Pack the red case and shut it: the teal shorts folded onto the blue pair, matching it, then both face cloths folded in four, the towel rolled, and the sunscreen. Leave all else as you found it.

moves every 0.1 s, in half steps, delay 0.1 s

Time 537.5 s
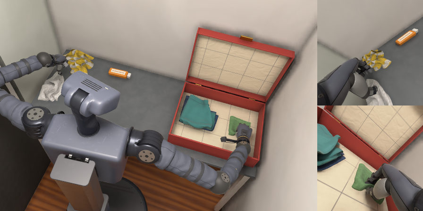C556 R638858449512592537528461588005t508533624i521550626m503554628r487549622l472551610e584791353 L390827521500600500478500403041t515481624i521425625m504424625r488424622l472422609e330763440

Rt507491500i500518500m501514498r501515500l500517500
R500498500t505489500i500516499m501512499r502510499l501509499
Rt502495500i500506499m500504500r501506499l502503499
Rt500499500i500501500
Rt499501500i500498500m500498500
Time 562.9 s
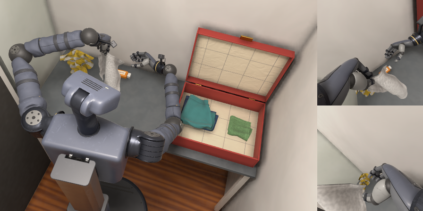C556 R486809528404526491491500600047t515516624i521578625m504578625r488578621l473580610e540813430 L455774510500600501470501405000t514460625i520448626m504446626r487453622l473451610e369745473

R466510503502492499500
R463512503502494499500
R464512500500496500500
R465510497
R465510494
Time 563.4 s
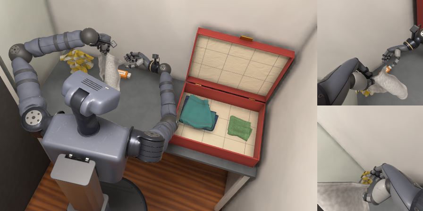C556 R477812528404526486486500599047t515516624i521578625m504578625r488578621l473580610e534813432 L455774510500600501470501405000t514460625i520448626m504446626r487453622l473451610e369745473

R472508494500500500500
R480504494
R489502498
hold
R500500500
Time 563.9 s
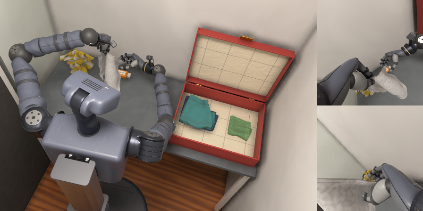C556 R471813527404526486486500599047t515516624i521578625m504578625r488578621l473580610e532815432 L455774510500600501470501405000t514460625i520448626m504446626r487453622l473451610e369745473

hold
hold
hold
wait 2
Rt500506500i500495500m500496500r500495500l500497500
hold
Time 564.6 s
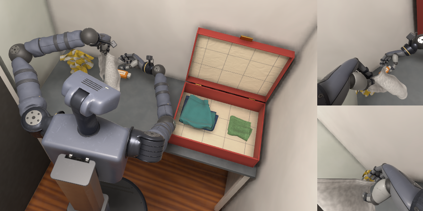C556 R471813527404526486486500599047t515516624i521578625m504578625r488578621l473580610e532815432 L455774510500600501470501405000t514460625i520448626m504446626r487453622l473451610e369745473

Ri500495500m500496500r500495500
Rt500504500i500496500m500496500r500496500l500497500
Rt500503500i500496500m500496500r500496500
Rt500503500i500496500m500496500r500496500l500497500
Rt500504500i500496500m500496500r500496500l500497500
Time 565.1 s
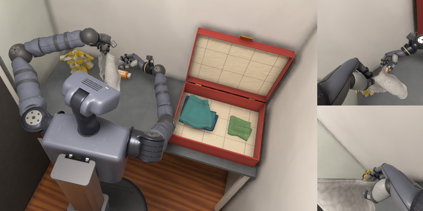C556 R471813527404526486486500599032t515524624i521570625m504571625r488570621l473575610e532815432 L455774510500600501470501405000t514460625i520448626m504446626r487453622l473451610e369745473

Ri500496500m500496500r500496500
Rt500504500i500496500m500496500r500496500l500497500
Rt500504500i500496500m500496500r500496500l500496500
Rt500504500i500496500m500496500r500496500
Rt500504500i500495500m500496500r500496500l500495500
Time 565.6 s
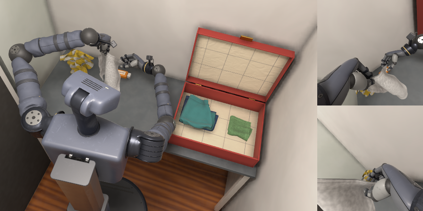C556 R471813527404526486486500599020t515529624i521564625m504564625r488564621l473570610e532815432 L455774510500600501470501405000t514460625i520448626m504446626r487453622l473451610e369745473

Rt500504500i500495500m500496500r500496500l500495500
Rt499504500i500495500m500496500r500496500l500494499
Rt499504500i500495500m500496500r500496500l500494499
Rt500504500i500495500m500496500r500496500l500494500
Rt500504500i500495500m500496500r500496500
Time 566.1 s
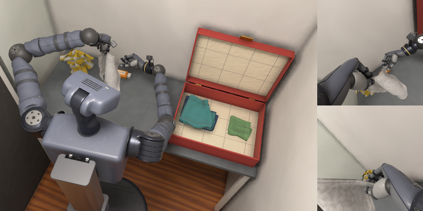C556 R471813527404526486486500599009t515534624i521557625m504559625r488558621l472563609e532815432 L455774510500600501470501405000t514460625i520448626m504446626r487453622l473451610e369745473

Rt500504500i500495500m500496500r500496500l500495500
Rt500505500i500494499m500496500r500496500l500494500
Rt500506500i500493499m500496501r500495500l500495500
Rt500508499m500496500r500495500l500495500
Rt500504499i500497499m500495500r500495500l500494500
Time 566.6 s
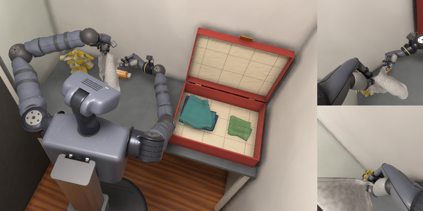C556 R471813527404526486486500599000t515537626i522553626m504552626r488551622l472554609e532815432 L455774510500600501470501405000t514460625i520448626m504446626r487453622l473451610e369745473

Rt500509497i499494498m500498499
Rt502522492i498487495m500495497
Rt504534485i498482492m501493495
Rt504538481i498479490m501492495
hold
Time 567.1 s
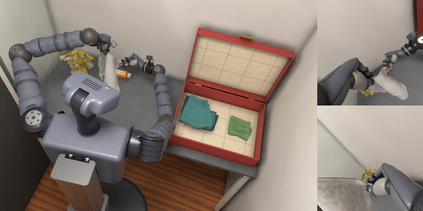C556 R471813527404526486486500599000t515538625i520552626m505550625r488547622l472549609e532815432 L455774510500600501470501405000t514460625i520448626m504446626r487453622l473451610e369745473

hold
Rt504536482
hold
hold
hold
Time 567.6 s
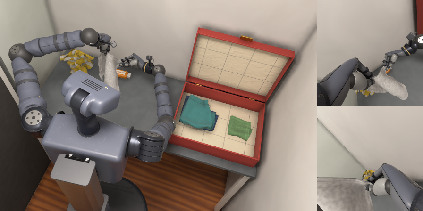C556 R471813527404526486486500599000t515539625i521552626m505551625r488547622l472549609e532815432 L455774510500600501470501405000t514460625i520448626m504446626r487453622l473451610e369745473

hold
hold
hold
hold
hold
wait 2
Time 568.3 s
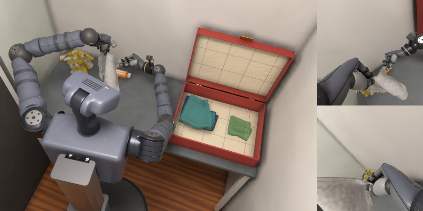C556 R471813527404526486486500599000t515539625i521552626m505551625r488547622l472549609e532815432 L455774510500600501470501405000t514460625i520448626m504446626r487453622l473451610e369745473

hold
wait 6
R512498497501502494500 L502502503499502498500
R524496493500504488500 L504506507
R538494489500506481500 L508510512498502497500
R549490487502508477500 L511512517498504497500
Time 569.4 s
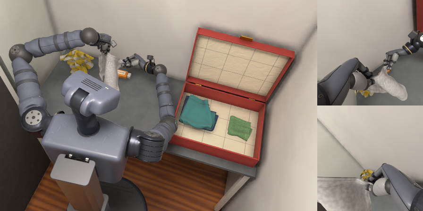C556 R476813526407534489489501599000t515539625i521552626m505551625r488547622l472549609e538814430 L456775512501600500468500405000t514460625i520448626m504446626r487453622l473451610e369746473

R553488486502508474500 L510514519498504497500
R550488489501508473500 L512516518499504496500
R547488488501508473500 L512518518499504496500
R544486487501508476500 L511518517499506496500
R543486489501508476500 L512518518497506495500
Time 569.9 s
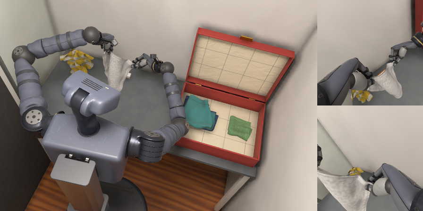C556 R490810523417556497497501600000t515539625i521552626m505551625r488547622l472549609e550810426 L459780517505600498464500407000t514460625i520448626m504446626r487453622l473451610e371750475

R541486490502506474500 L512518518497504495500
R537486490501506473500 L513520520499504496500
R535484491500508474500e535470499 L513520520499504496500
R534484490498508475500 L514520517499504496500
R532482491498508475500 L514522517499504496500
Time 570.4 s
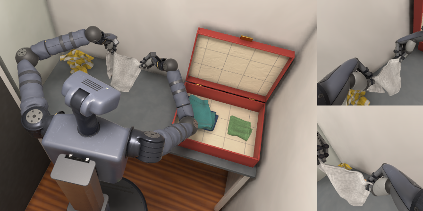C556 R501807520433574503504501600000t515539625i521552626m505551625r488547622l472549609e560803425 L463785522509600496460500408000t514460625i520448626m504446626r487453622l473451610e373754476

R528480491497508473500 L515524519497504495500
R529480493497508473500 L516526521497506495500
R527478494497506473500 L516526521499506496500
R526476492497506473500 L516526521499504496500e511510505
R523476492497508473500 L516528521499504496500
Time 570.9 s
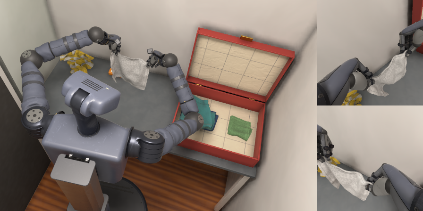C556 R510802518454589504512501599000t515539625i521552626m505551625r488547622l472549609e564794428 L467792527513599493456499410000t514460625i520448626m504446626r487453622l473451610e377758477

R520476494498508475500 L515528519498504494500
R516482495498506479500 L513524516498504497500
R509484496499504484500 L510516512499502498500
L506508506
R502498499
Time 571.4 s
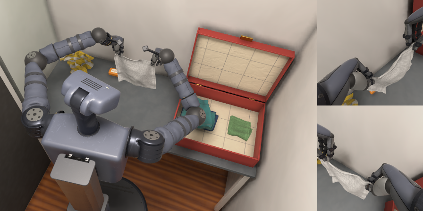C556 R514798517470595505517500599000t515540625i521553626m505551625r488547622l472549609e564789430 L470798531515599491454499411000t514460625i520448626m504446626r487453622l473451610e380761478

hold
hold
hold
hold
hold
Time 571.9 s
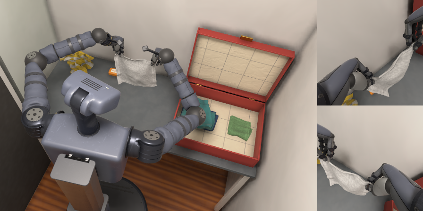C556 R514798517470595505517500599000t515540625i521553626m505551625r488547622l472549609e564789430 L470798531515599492454500411000t514460625i520448626m504446626r487453622l473451610e380761478

hold
hold
hold
hold
L500500500500502500500
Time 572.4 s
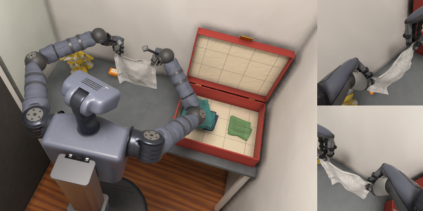C556 R514798517470595505517500599000t515540625i521553626m505551625r488547622l472549609e564789430 L470798531515599492454500411000t514460625i520448626m504446626r487453622l473451610e380761478

hold
hold
hold
hold
hold
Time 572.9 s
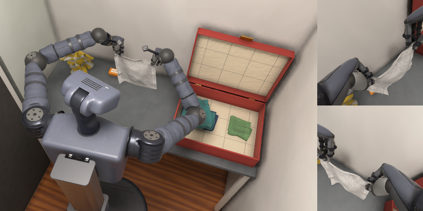C556 R514798517470595505517500599000t515540625i521553626m505551625r488547622l472549609e564789430 L470798531515599492453500412000t514460625i520448626m504446626r487453622l473451610e380761478

hold
hold
hold
hold
hold
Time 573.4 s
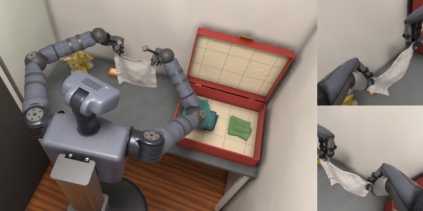C556 R514798517470595505517500599000t515540625i521553626m505551625r488547622l472549609e564789430 L470798531515599492453500412000t514460625i520448626m504446626r487453622l473451610e380761478

hold
hold
hold
hold
hold
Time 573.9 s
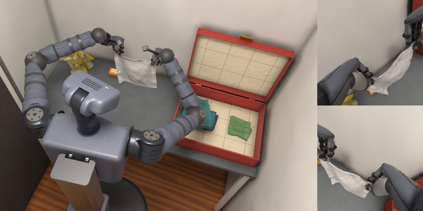C556 R514798517470595505517500599000t515540625i521553626m505551625r488547622l472549609e564789430 L470798531515599492453500412000t514460625i520448626m504446626r487453622l473451610e380761478

hold
hold
hold
hold
hold
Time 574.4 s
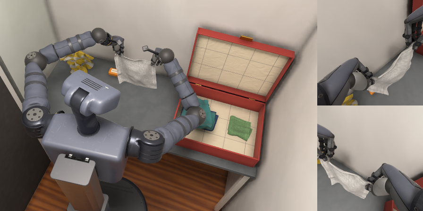C556 R514798517470595505517500599000t515540625i521553626m505551625r488547622l472549609e564789430 L470798531515599492453500412000t514460625i520448626m504446626r487453622l473451610e380761478

hold
hold
hold
hold
hold
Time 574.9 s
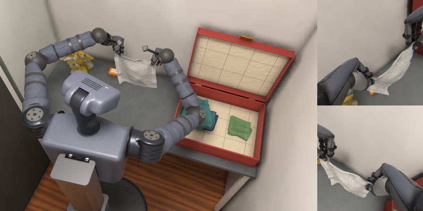C556 R514798517470595505517500599000t515540625i521553626m505551625r488547622l472549609e564789430 L470798531515599492453500412000t514460625i520448626m504446626r487453622l473451610e380761478

hold
hold
hold
R502510499 L498510501
R502522499 L496522501
R502532496 L495530496
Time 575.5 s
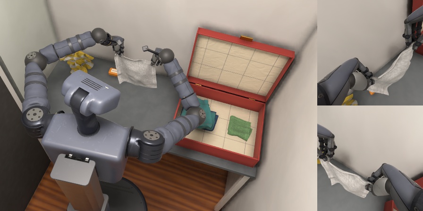C556 R514799517470595505517500599000t515540625i521553626m505551625r488547622l472549609e565790429 L470799531515599492453499412000t514460625i520448626m504446626r487453622l473451610e379763478

R498534489498500501500 L495532489499500498500
R492532474 L492532474
R489526462497500499500 L487528463497500499500
R489522457496500501500 L486522457
R487522458 L487520458498500501500e476502492
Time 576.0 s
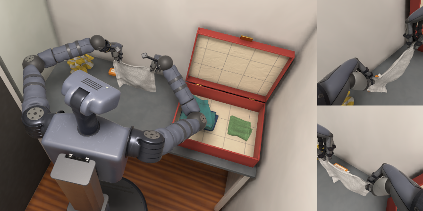C556 R513808511469595504517502599000t515540625i521553626m505551625r488547622l472549609e567795424 L467808525516598490453498412000t514460625i520448626m504446626r487453622l473451610e374767475

R488522460 L488520460497500502500
R488522460498500501500 L488520460
R488520460 L488522460
R486524461497500502500 L488524460498502501500
R486524461 L486526461
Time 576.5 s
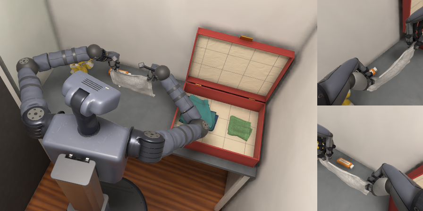C556 R509814500468595502517503599000t515540625i521553626m505551625r488547622l472549609e569800417 L464814514515598489453497412000t514460625i520448626m504446626r487453622l473451610e367769473

R489526462497500499500 L487526463497500499500
R490528463497500499500 L489526464
R489528464 L490528463498500501500
R489528464498500501500e508508476 L489528464
R490530466e508508476 L490530466498500501500
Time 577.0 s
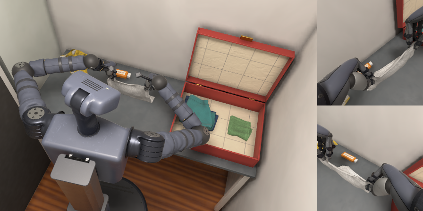C556 R506821490468595500517505598000t515540625i521553626m505551625r488547622l472549609e571803410 L461821504514598487453495412000t514460625i520448626m504446626r487453622l473451610e363773470

R490532466e505510475 L490532466
R488532467498500501500 L490532466497500499500
R489532469 L491532468
R491534468 L491534468498500501500
R491534468 L489534469
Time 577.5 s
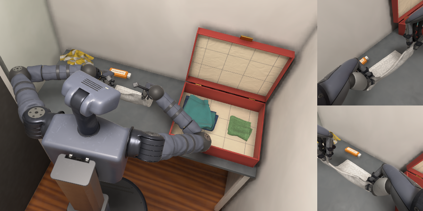C556 R503830481468595500517506598000t515540625i521553626m505551625r488547622l472549609e572806403 L458830495514598486453494412000t514460625i520448626m504446626r487453622l473451610e359778467

R491534468498500501500 L489532469e489510491
R491534468 L491532468
R489532469497500499500 L491532468498500501500
R489532469 L489534469
R489534469 L489534469
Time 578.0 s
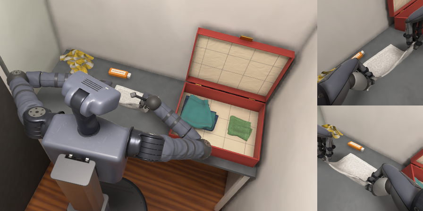C556 R500839472467595498517508598000t515540625i521553626m505551625r488547622l472549609e572810396 L455839486513598485454493412000t514460625i520448626m504446626r487453622l473451610e356782464

R491534468498500501500 L491534468497502499500
R491532468 L491532468
R491532468 L491532468498500501500
R491532468498500501500 L488532467
R488530467 L487532466498500501500
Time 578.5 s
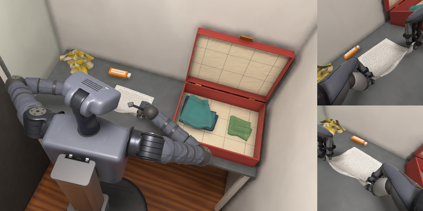C556 R498848463467594497517509598000t515540625i521553626m505551625r488547622l472549609e572813389 L453848477513598483453491412000t514459625i520448626m504446626r487453622l473451610e354787460

R488528467497500499500 L490530466
R491524472 L491524472498500501500e494508492
R494516480498500501500 L494516480
R496508491 L498508489
hold
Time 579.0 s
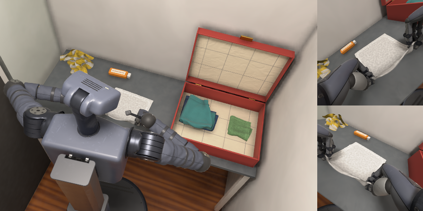C556 R495854456466594496517510598000t515540625i521553626m505551625r488547622l472549609e571814384 L450854470512598482453490412000t514459625i520448626m504446626r487453622l473451610e352790457

R500500500
L498498501
hold
hold
R503494508499500498500 L503494508
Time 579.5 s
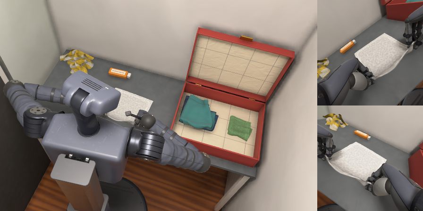C556 R495854456466594496517510598000t515540625i521553626m505551625r488547622l472549609e571814384 L450854470512598482453490412000t514459625i520448626m504446626r487453622l473451610e352790457

R505488516 L505486516497500499500
R508482523496500498500 L512480526496500501500
R511476528495500496500 L514476532497502502500
R514476532495500496500 L514476536497502502500
R515480533495502496500 L515478538497500502500
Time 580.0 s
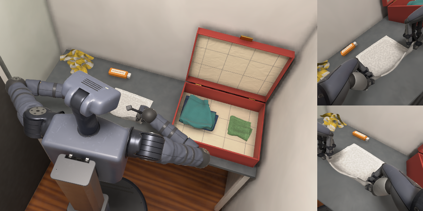C556 R498849462469595493517513598000t515540625i521553626m505551625r488547622l472549609e571813391 L453849477511597479452487413000t514459625i520448626m504446626r487453622l473451610e355786461

R513484534495502496500e501488535 L516482539497500502500
R514484536496500498500e500486533 L518484541496502505500
R515486538494498499500 L517484544496500505500
R515488538493500500500 L516486542496500505500
R515490538494500499500 L516490542e528484520
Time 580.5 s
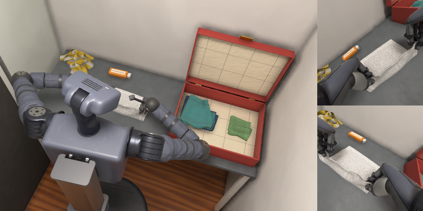C556 R502845472471595488518518597000t515540625i521553626m505551625r488547622l472549609e570810400 L457845488507597475453481414000t514459625i520448626m504446626r487453622l473451610e362783467

R515494538494500499500 L516494542498500504500
R517500537494500499500 L518500541496500505500
R517504537496500501500 L518506541495500503500
R515510538496500501500 L516512542497500502500
R514518536496500501500 L515516541497500502500
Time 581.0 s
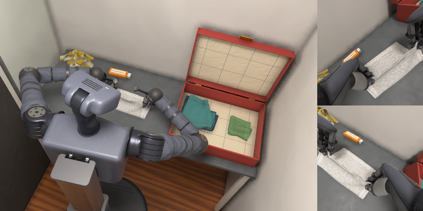C556 R506845481471594483518522596000t515540625i521553626m505551625r488547622l472549609e569809405 L461845498504596472453477415000t514459625i520448626m504446626r487453622l473451610e369781471

R514522536496500501500 L515520541495500503500
R513522534494500502500 L515524538495500503500
R514524532493500500500 L514524536495500503500
R514526532493500500500 L514526536496500505500
R514526532493500500500 L513528534496502505500
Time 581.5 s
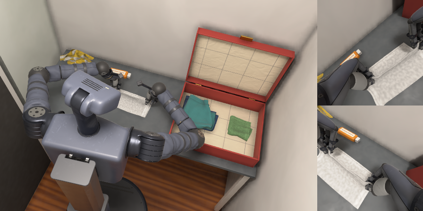C556 R510852491470593477517529594000t515540625i521553626m505551625r488547622l472549609e565809412 L465852510500594467454471416000t514459625i520448626m504446626r487453622l473451610e381783474

R513528530494500502500 L514528532495502503500
R510524522496500501500 L510524527495500503500t505467483
R507518514496500501500 L507518517
R504508507 L503508508498500501500
R501502502 L499502503500500500500
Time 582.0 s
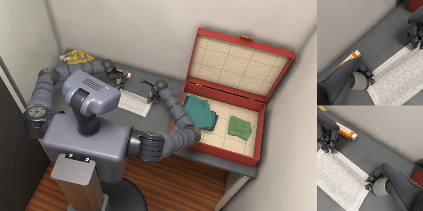C556 R512858496469591472516534593000t515540625i521553626m505551625r488547622l472549609e561810416 L468857516498593463454466418000t514459625i520448626m504446626r487453622l473451610e389786475

hold
hold
R503504505 L502504506
R504508509 L504508509e512496504
R503508512 L505510511
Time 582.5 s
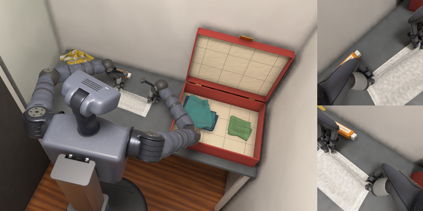C556 R512859497469591472517534593000t515540625i521553626m505551625r488547622l472549609e561810416 L468858517498593463454466418000t514459625i520448626m504446626r487453622l473451610e390786475

R505508511 L505508511
L503506508
R501502502
hold
hold
R501496502l500501500 L498498501
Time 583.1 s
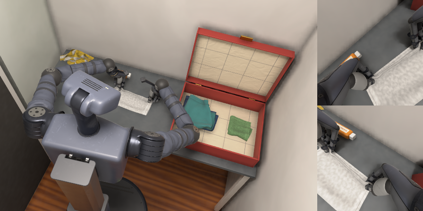C556 R513860499469591472517534593000t515540625i521553626m505551625r488547622l472549609e560810417 L469859518498593463454466418000t514459625i520448626m504446626r487453622l473451610e392786475

R502494503t503523489i499487494m499498497r499506501l499506501 L499494503t503479490i500512495m500504497r499494500l499495500
R502492503t501501497i500507500m499511500r499516501l498516501 L501492504t501501498i501494499m500492499r499485501l498486501
R502492503t500483500i500516500m499518501r499523500l500521500 L502494503498500501500t500517500i500484500m500483500r499477500l499480500
Rt500481500i500517500m500517501r500518500 L501496502t499520500i499482499m500485499r500482500l500482500
Rt500482501i500514499m500511500r501511499 Lt500518501i499485499m500490500r501490499l501489499
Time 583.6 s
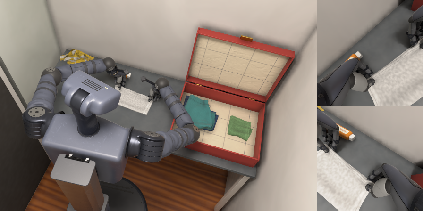C556 R513858500469591472517534593007t515538623i521559626m504561625r487561622l470563610e560809418 L469858519497593463454466418007t515462623i522442626m504438625r486439623l471438610e392786476

Rt500493500i500506499l501505499 L500500500t500507500i500494499m500497500r501496499l501494499
Rt500499500i500501499 Li500499500
hold
hold
hold
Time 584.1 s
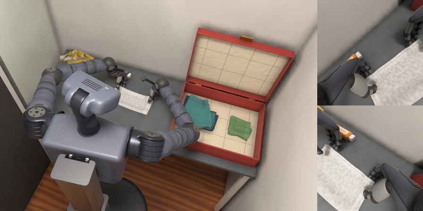C556 R513858500469591472517534593035t515522624i521571625m504572625r488572621l472574609e560809418 L469858519497593462454465418035t515478624i521428625m504428625r487428621l472426609e392785476

R506492513 L504492514
R512484526500498500500 L508484526502500499500
R513476527503494498500 L509474528503504498500
R509470521505488497500 L504470521505508497500
R502468511509480496500 L498466511509512496500
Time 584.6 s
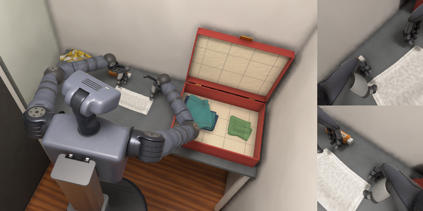C556 R516854505472592472512532594035t515522624i521571625m504572625r488572621l472574609e560807422 L471853525498593464451468419035t515478624i521428625m504428625r487428621l472426609e395784477

R498468504513474494500 L491466504512514497500
R494472499513472494500 L487466499512516497500
R492472498513472494500 L483466497511518495500
R490472499514472496500e514486500 L479466497511518495500
R486472500514472496500 L475466495512516497500
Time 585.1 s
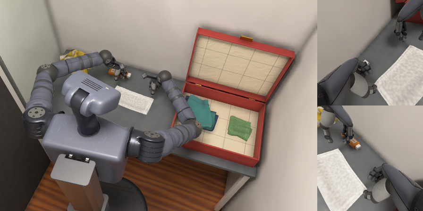C556 R515846506483596479489520597035t515522624i521571625m504572625r488572621l472574609e563803422 L467844525497597476438479424035t515478624i521428625m504428625r487428621l472426609e385780476

R484476498513472494500 L470468491512516497500e453480495
R482476498513472494500 L466468489511518495500
R479476497513472494500 L460470483511518495500
R475476495514472496500 L455470479511516495500
R472478494514472496500 L452468474511516495500
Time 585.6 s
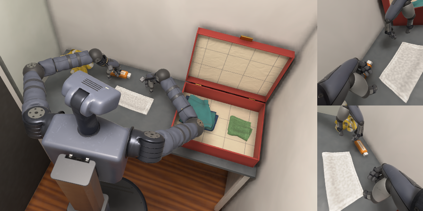C556 R510839505493599488464509593035t515522624i521571625m504572625r488572621l472574609e564801422 L457835522498599488426490433035t515478624i521428625m504428625r487428621l472426609e370776473

R470480494513472494500 L446468469511518498500
R465482494511472495500 L440470460511518498500
R464484493511474495500 L438472457511516495500
R468488492511478495500 L445478460509512496500
R477490494508484497500 L460484469506510498500
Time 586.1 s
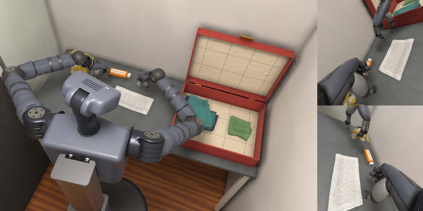C556 R501835504500600499442501582035t515522624i521571625m504572625r488572621l472574609e563800423 L441828512500600500417500444035t515478624i521428625m504428625r487428621l472426609e350773462

R489496498504492499500 L481492482
hold
hold
hold
R492500496498492501500t500496500i500504500m500504500r500504500l500505500 L482500512500496500500t500504500i500496500m500496500r500496500l500496500
